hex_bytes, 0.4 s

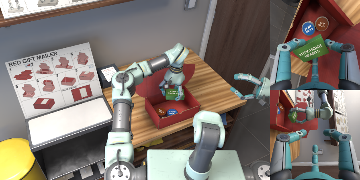R 429 705 785, -90 0 44, 23 -85 48, 56, tips 0 -36 146, 31 18 146, -32 19 146. L 178 855 868, -1 100 0, -100 -1 1, 59, tips 0 37 146, 33 -19 146, -33 -19 146. Base. Camera 981, -1 69 72, 100 1 0

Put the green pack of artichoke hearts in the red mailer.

8008008008008008009C780080080080080080080080080076D740AB47FD80482AAFF800800800800800800800800800800800800
